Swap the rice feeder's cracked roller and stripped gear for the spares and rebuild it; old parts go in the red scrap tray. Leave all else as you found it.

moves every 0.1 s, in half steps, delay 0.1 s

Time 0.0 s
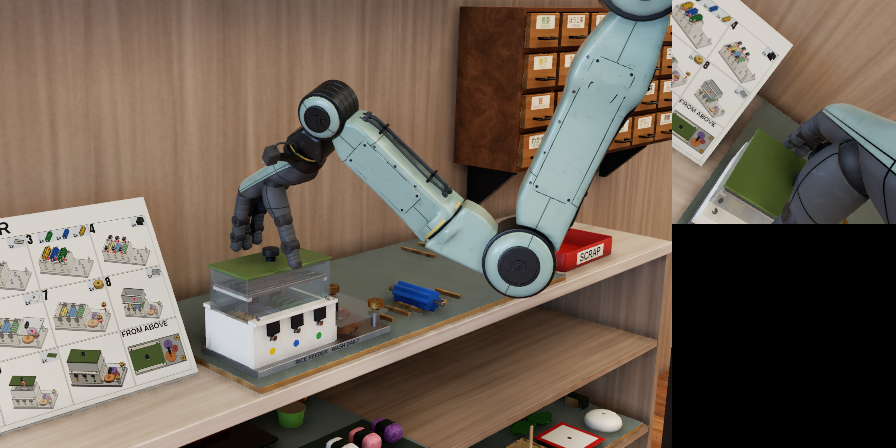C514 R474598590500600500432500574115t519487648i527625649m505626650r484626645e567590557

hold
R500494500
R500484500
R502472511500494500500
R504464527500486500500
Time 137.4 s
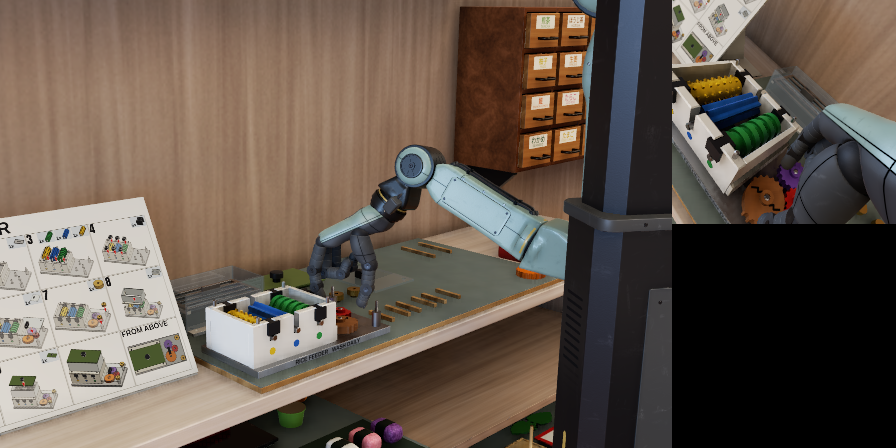C514 R504626619495599489408500540041t519514649i520596650m507552589r487548579e603596571

R500500500
hold
R500502500
R498510499
R498524499
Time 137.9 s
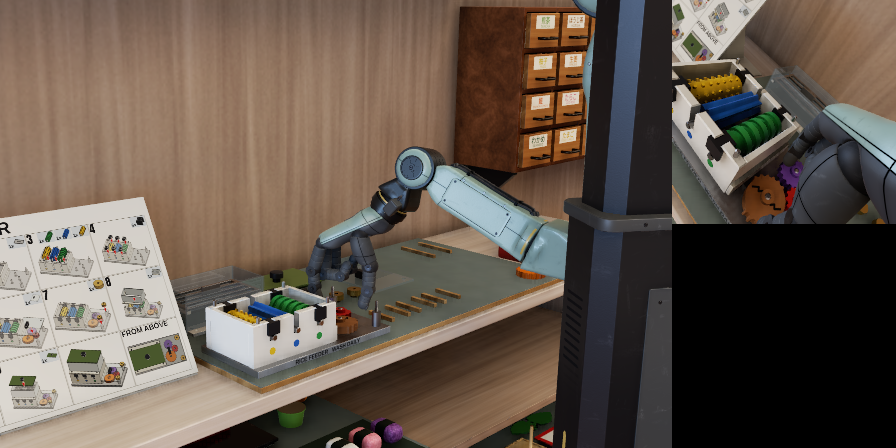C514 R504627619495599489408500540043t520513649i519599650m508553590r487548580e604596571

R498534499
R501540498
R501532498
R500518500
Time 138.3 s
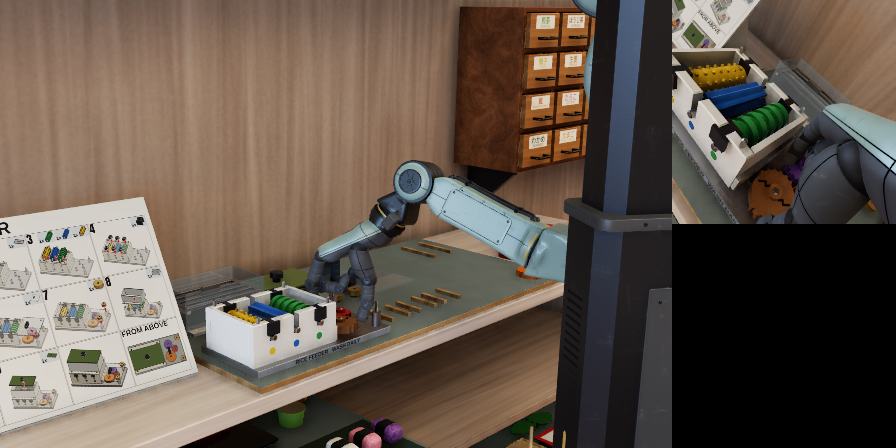C514 R504634619495599489408500540043t520513649i519599650m508553590r487548580e605596570

R500508500
hold
hold
Rt500503500i500498500
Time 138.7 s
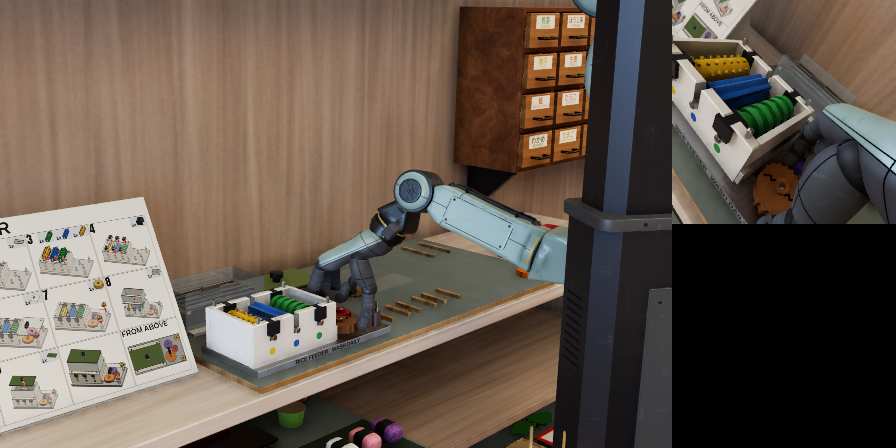C514 R504636619495599489408500540043t520513649i519599650m508553590r487548580e606596570

Rt500506500i500495500
Ri500495500
Rt500505500i500495500
Rt500499500i500495500
Ri500495500
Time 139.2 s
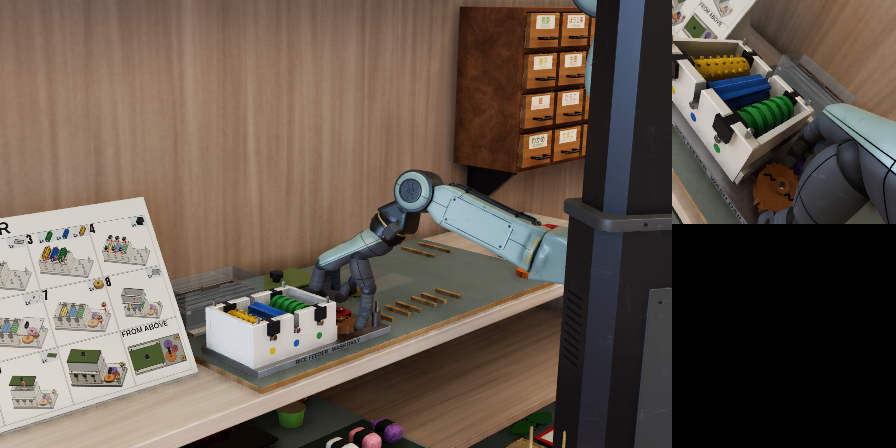C514 R504636619495599489408500540035t520518649i519593650m508553590r487548580e606596570

Rt500503500i501497500m500500499
Rt500510499i501494499m500500497r500500497
Rt501515498i502490498m500499496r500500496
Rm500500496
Rt501514498i501488498m500500496r500500497
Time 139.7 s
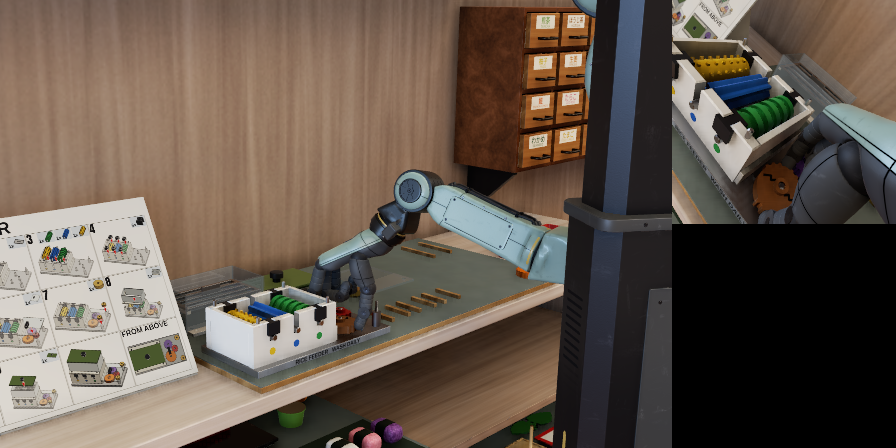C514 R504636619495599489408500540033t520520649i520591650m508552587r487549577e606596570

Rm500500496r500500497
Rm500500496r500500497
R499498502m500500496r500501497
R499488502m500500496r500501497
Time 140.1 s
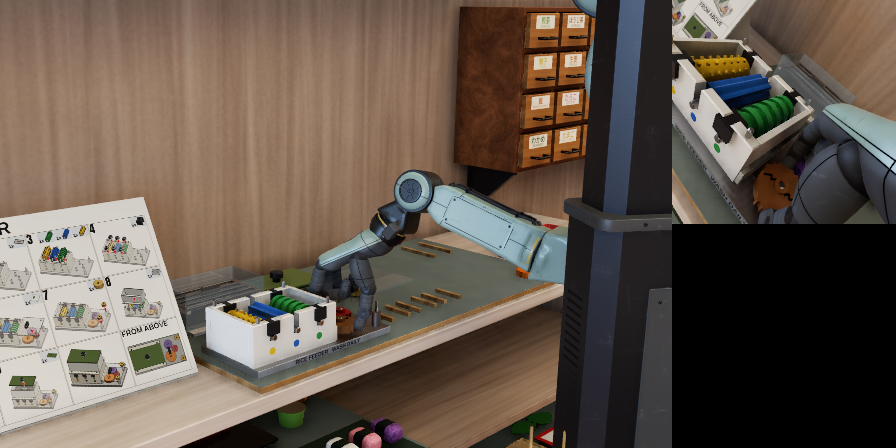C514 R504636619495599489408500540032t520520648i519591649m508552582r487549573e606596570

R500476500
R500460500m500501497r500501497
R500448503500502500500
R515442518500506500500
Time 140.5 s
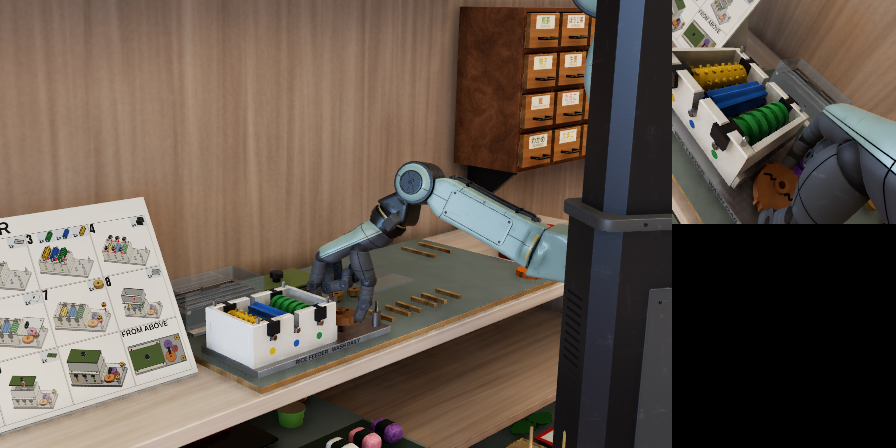C514 R504631619495599489408500540032t520520648i519591649m508553577r487550570e605596570

R533446540500508500500m500501499r500501498
R551466563498512499500
R564488579498518499500
R570500585501520498500
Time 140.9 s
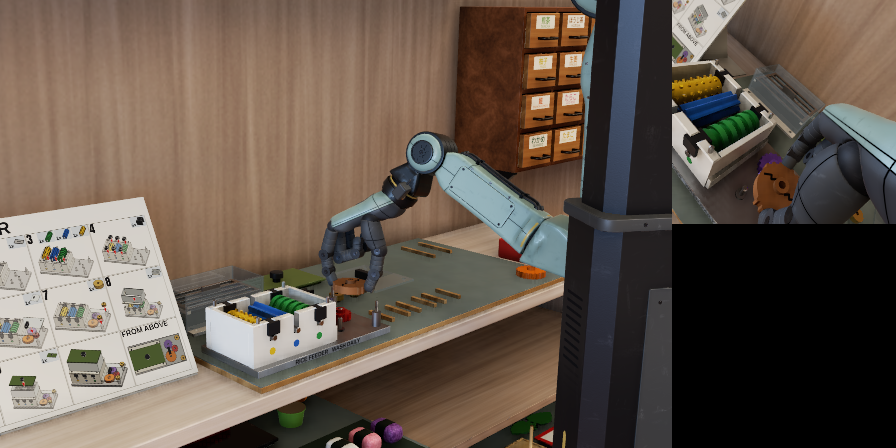C514 R512620629494599489412500548033t520520648i519591649m508554576r487551567e603596571

R570502585501518498500
R570502585501518498500
R570502585501520498500
R570502585501520498500
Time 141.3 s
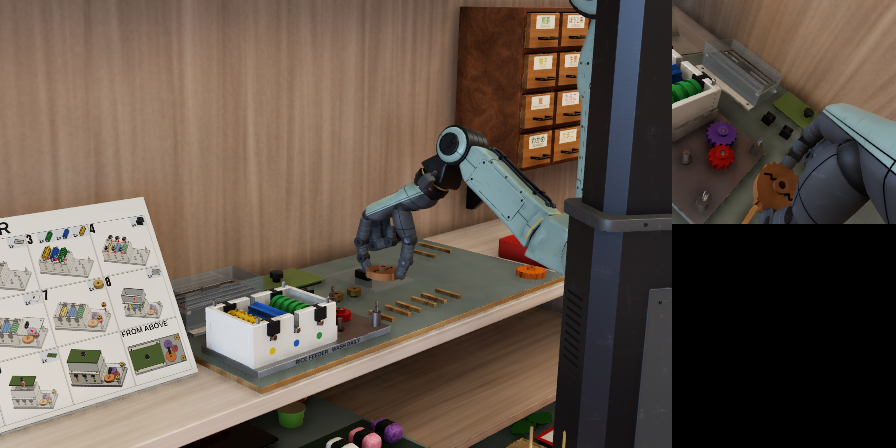C514 R525620646492599490419499558033t520520648i519591649m508554576r487551567e601596571

R571502587501520498500
R570502585501520498500
R570504585501520496500
R570502585502518497500
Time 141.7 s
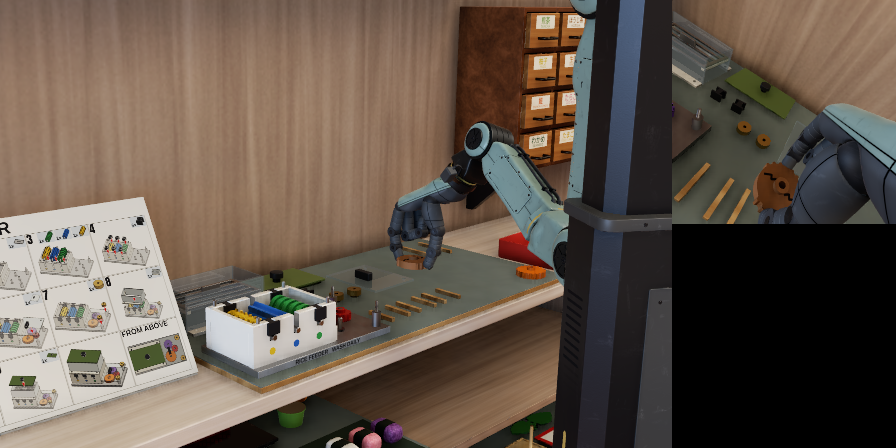C514 R543620667490599491430499571033t520520648i519591649m508554576r487551567e598596579

R568502587501518498500
R570502585501520498500t500513499i502487499
R571502587501520498500
R571502587501520498500
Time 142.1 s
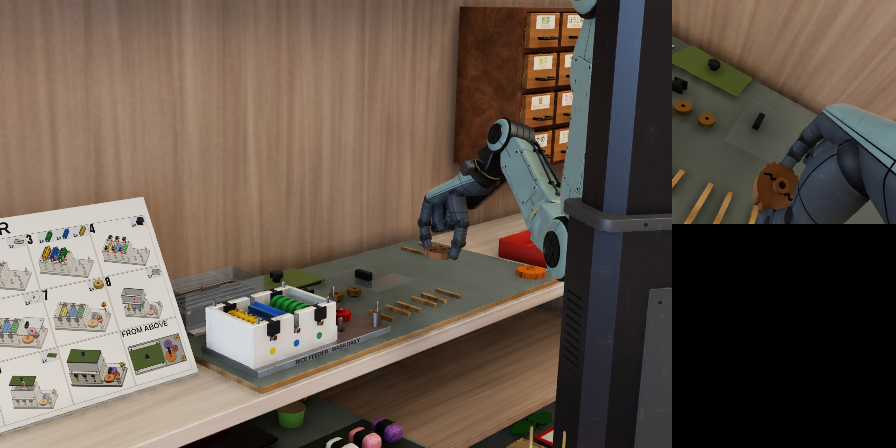C514 R556621684490599492439500579033t520520648i520591649m508554576r487551567e597595588

R570502585501520498500
R570502585502520497500
R570500585502520497500
R570500585501520498500
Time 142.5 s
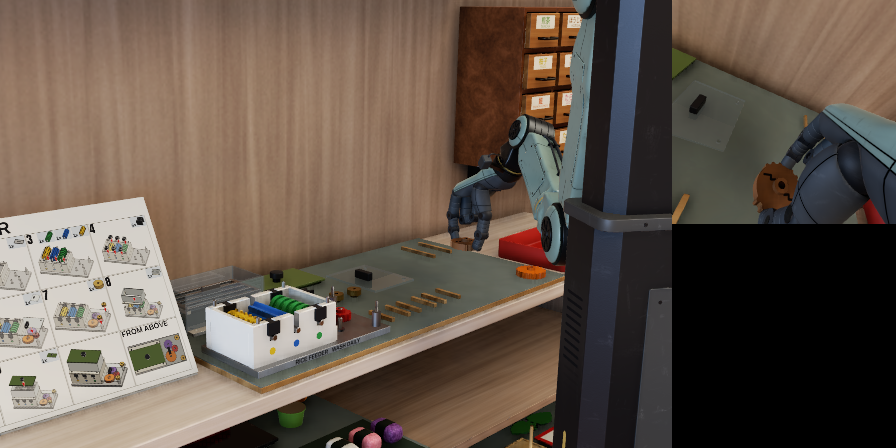C514 R571621703489599494451500587033t520520649i520591650m508554576r487551567e599592601

R570502585501520498500
R570502585503520500500
R571500587503520500500
R570500585501520498500
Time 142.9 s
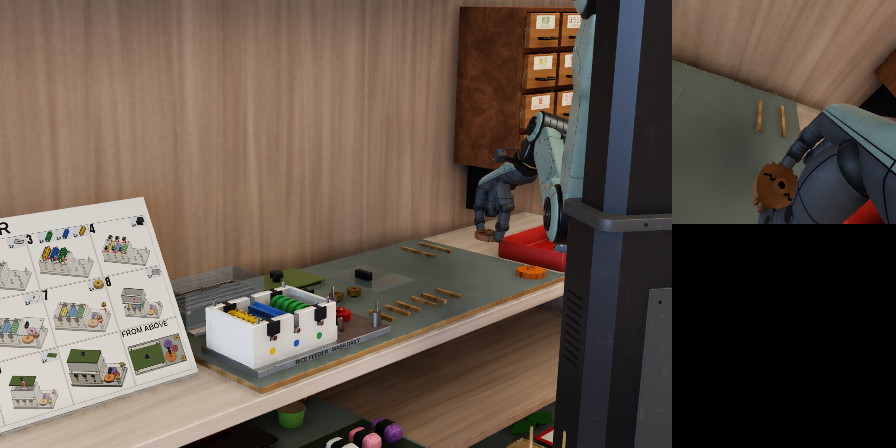C514 R587622721488599495465500594033t520520649i520591650m508554576r487551567e602587615

R570500585501520498500
R570502585504520498500
R568502584504518498500
R561506577501518498500
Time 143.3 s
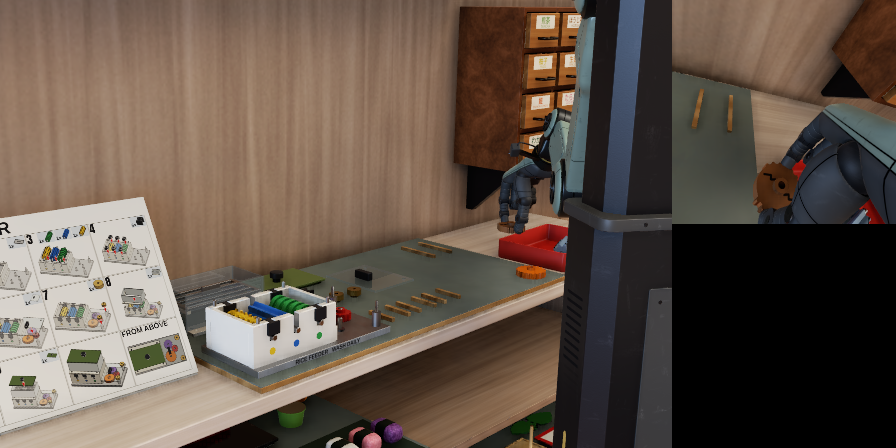C514 R604622743488599497480500598033t520520649i520591650m508554576r487551567e609576633

R552512566501516498500
R535520541503510500500
R515522518
R502516504
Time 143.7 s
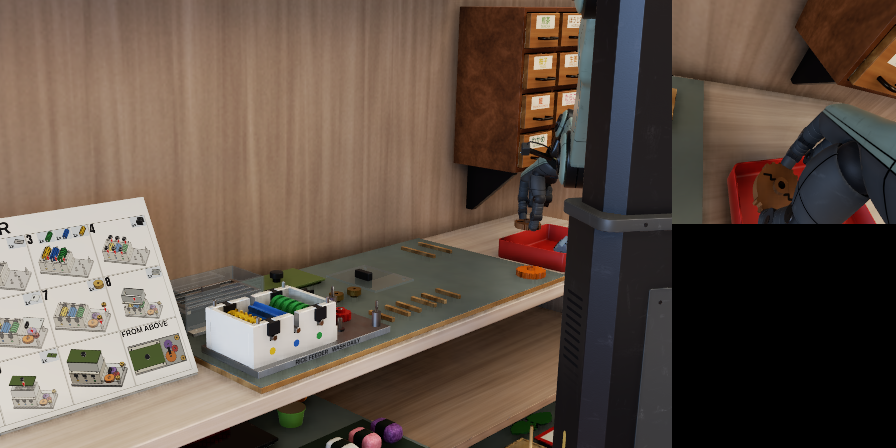C514 R613625754487599498489501599033t520520649i520591650m508554576r487551567e612569641

hold
hold
R500502500501502498500
R500500500
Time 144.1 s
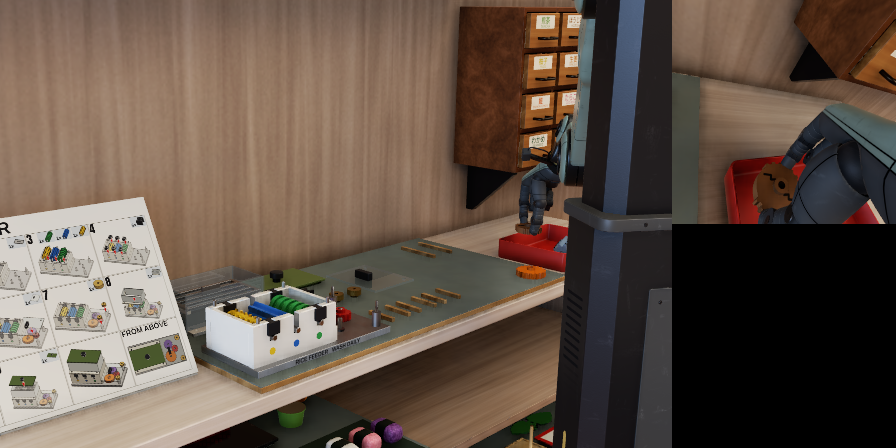C514 R614627755488599499489500599033t520520649i520591650m508554576r487551567e612569641

hold
R500500500
R501508498500498500500
R504518498
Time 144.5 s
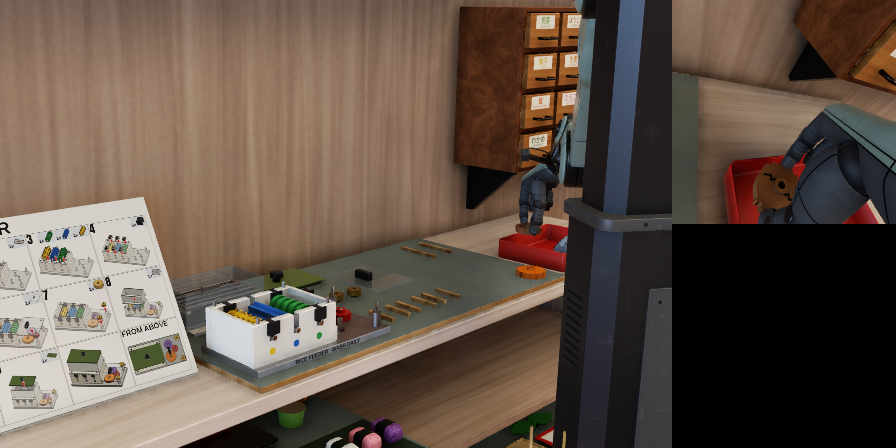C514 R614627755488599499490500600033t520520649i520591650m508554576r487551567e612570641

R507532497
R504546498
R501548498
R501542498
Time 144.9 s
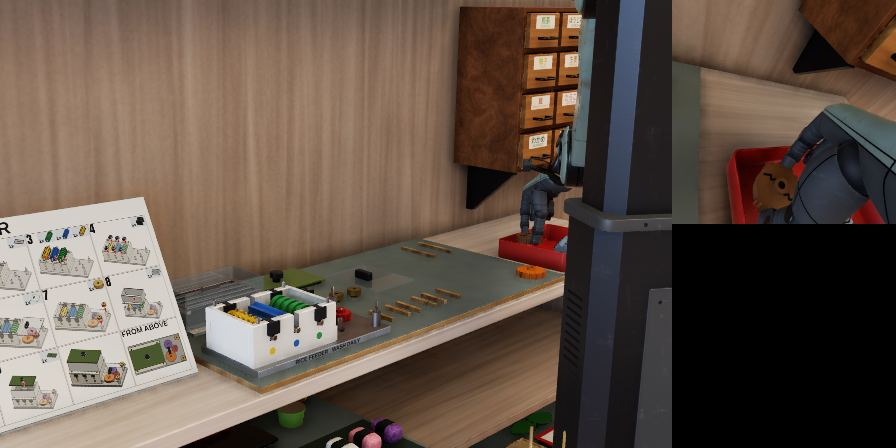C514 R615635754488599499489500599033t520520649i520591650m508554576r487551567e613569642

R500530500
R500520500t500510499i500490499
R500510500t500504500i500496500
Rt500499500i501500500
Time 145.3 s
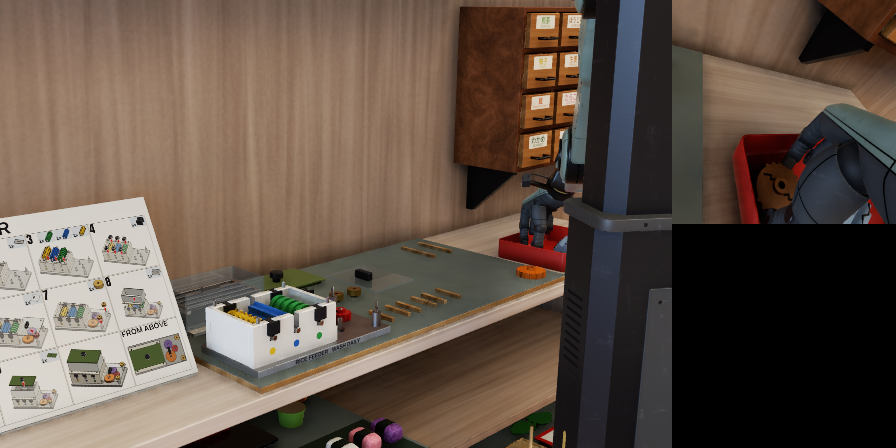C514 R615641754488599499489500599034t520520649i519591650m508554576r487551567e613568643

Ri501500500
Rt500499500i500501500
Ri500501500
Rt500498500i500503500
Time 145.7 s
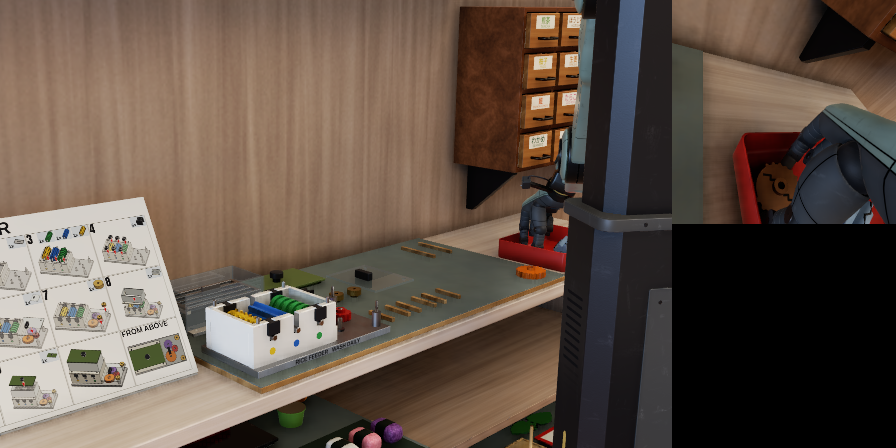C514 R615642754488599499489500599036t520518649i520593650m508554576r487551567e613568643

Rt500496500i500505500m500499503r500499503
Ri500504500m500499507r500498506
Rm500500507r500499508
Rm500500507r500499507
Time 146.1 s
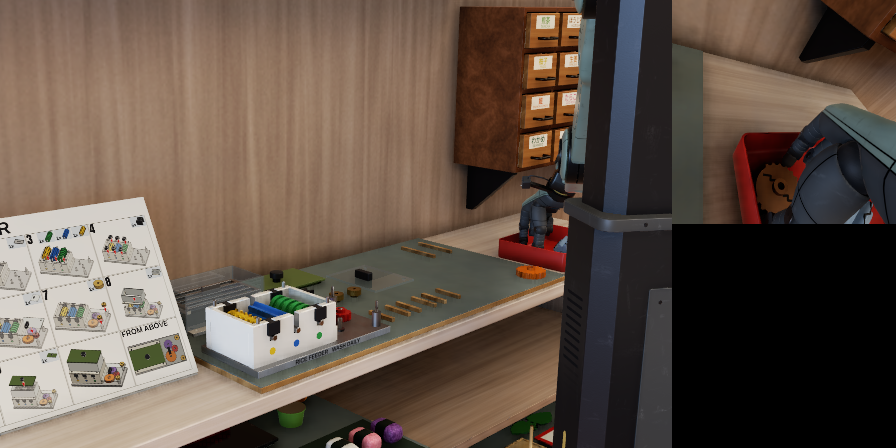C514 R615641754488599499489500599042t520515649i520598650m508553581r487550571e613568643

Rm500500506r500499506
Rm500499506r500499504
hold
Rr500500501
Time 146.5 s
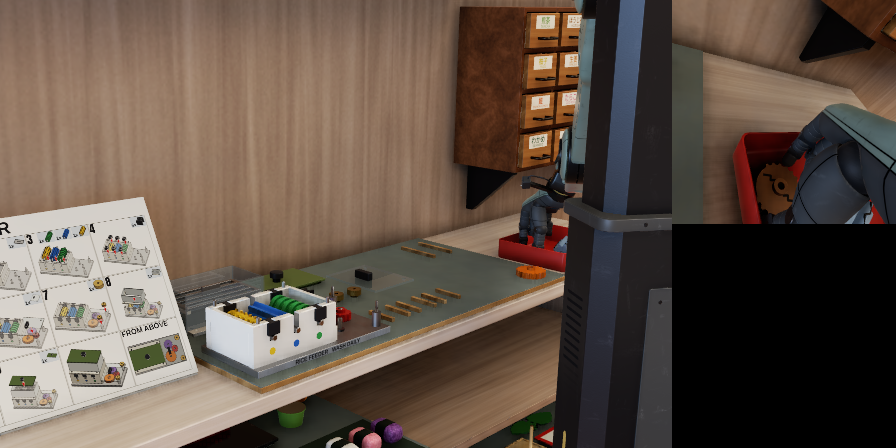C514 R615642754488599499489500599042t520514649i520598650m508553589r487548579e613568643

R500498500
R500490500
R500480500
R500470500
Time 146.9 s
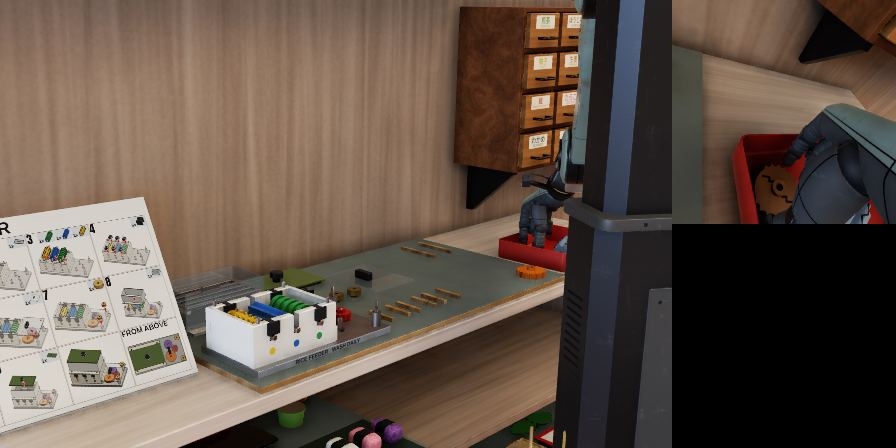C514 R615639754488599499489499599042t520514649i520598650m508552589r487548579e613569642

R500460497i500501500
R498448496
R498442489500498500500
R491460460497490500500
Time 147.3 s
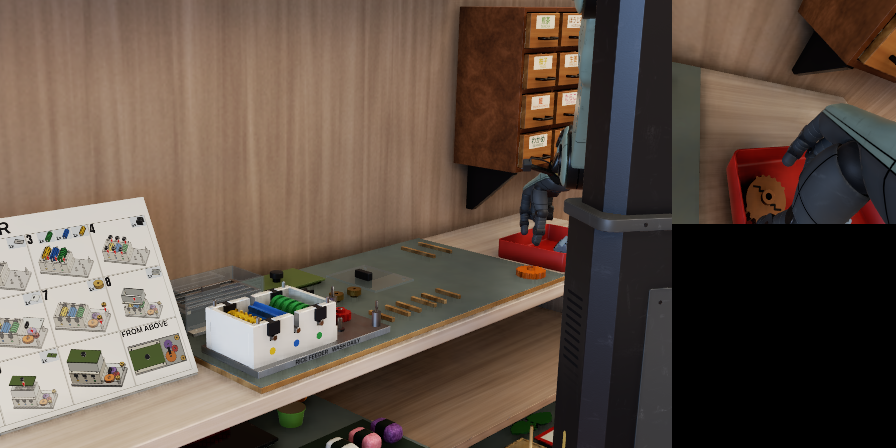C514 R615630754488599500489499599042t520514649i520598650m508552589r487548579e613570640

R484484425497482500500
R481498406499478502500
R480502403499478502500
R479506405499478502500
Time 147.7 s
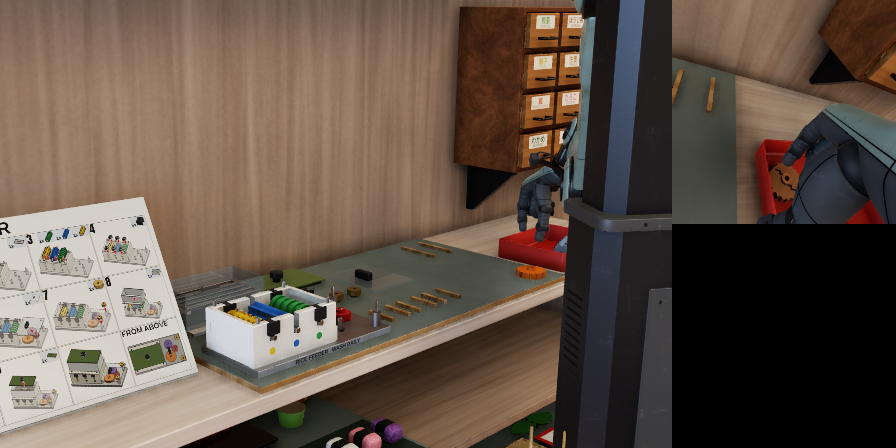C514 R611626734489599498475499597042t520514649i520599650m508552589r487548579e611582625

R481508406497478500500
R482510417497480500500
R485514431497484500500
R489520456496490502500
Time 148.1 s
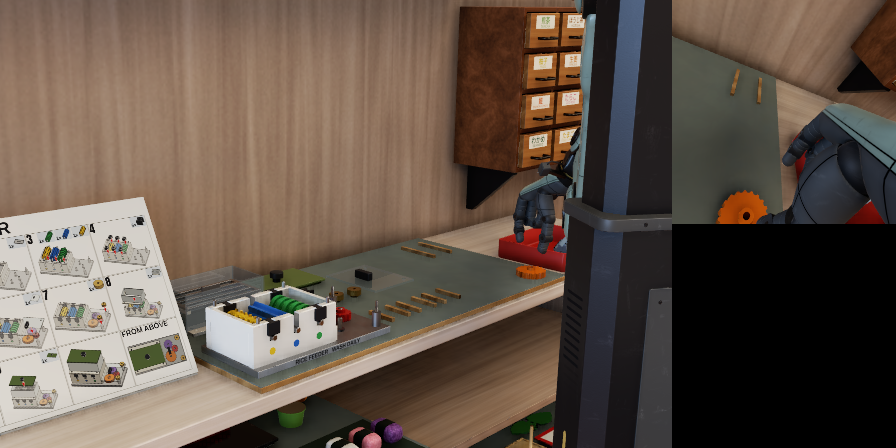C514 R607627718489599497462499593042t520514649i520599650m508552589r487548579e609587613

R495522482
R500514497499498502500
R500506500
hold
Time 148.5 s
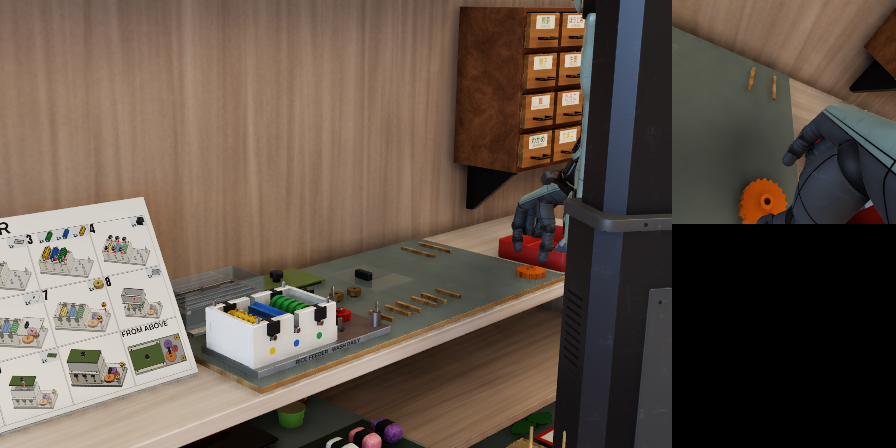C514 R606631714489599496459499591042t520514649i520599650m508552589r487548579e608589609

hold
R503508495
R504520491
R503534492
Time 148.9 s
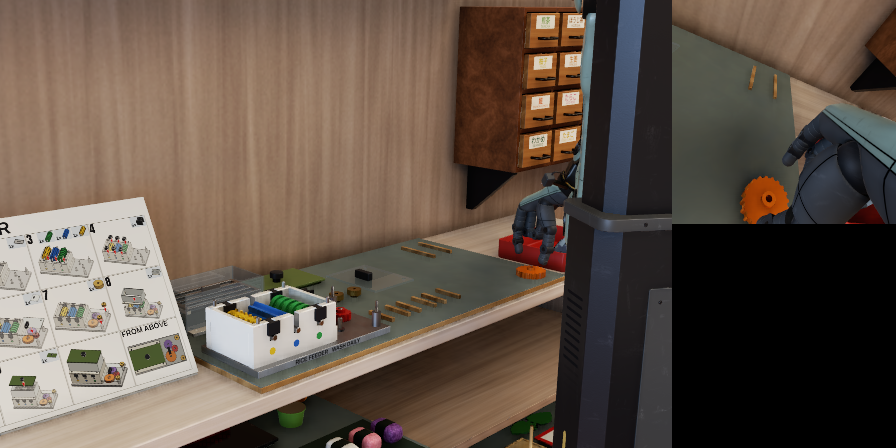C514 R607633713489599495459500591042t520514649i520599650m508552589r487548579e608590608

R501540498
R500530500
R500518500
hold
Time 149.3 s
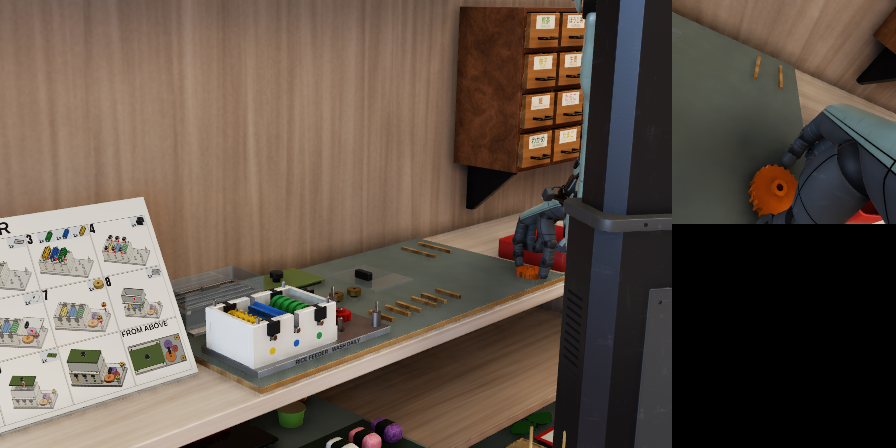C514 R607640713489599495459500591042t520514649i520599650m508552589r487548579e608590607

hold
hold
Rt500503500i500497500
R500500500t500505500i500495500
hold
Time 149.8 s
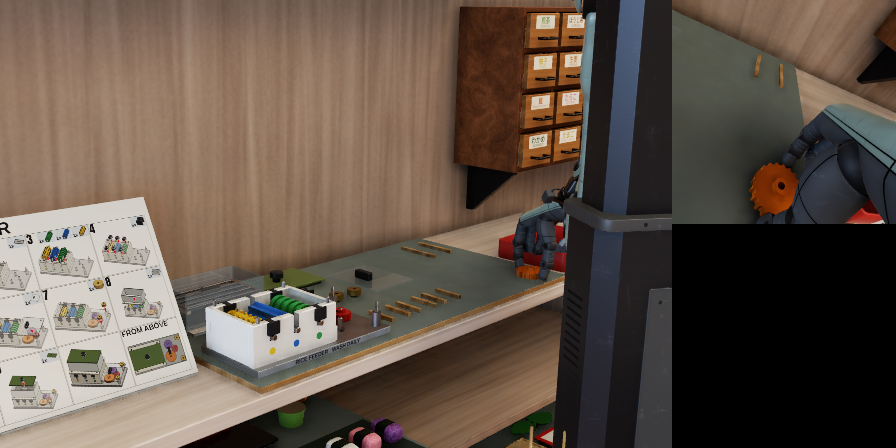C514 R607640713489599495459499591040t520515649i520597650m508552589r487548579e608590607

Rt500504500i500495500
Rt500499500i500495500
Rt500500499i500499500
Rt500505499i500496499m500500499
Rt500512499i500492499m500500496r500500497
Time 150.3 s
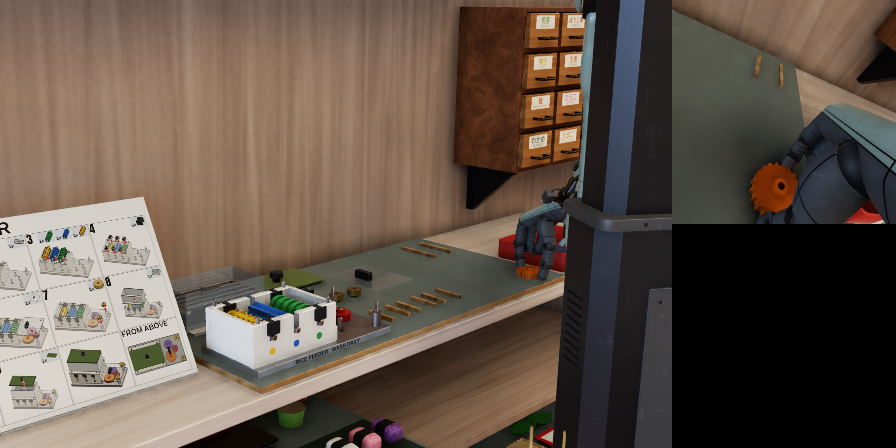C514 R607640712489599496459499591036t520518649i520592650m508552589r487548579e608590607

Rt501514498i501488498r500500496
Rm500500496
Rt501513498i502486498m500500496r500500497
Rm500500496r500500497
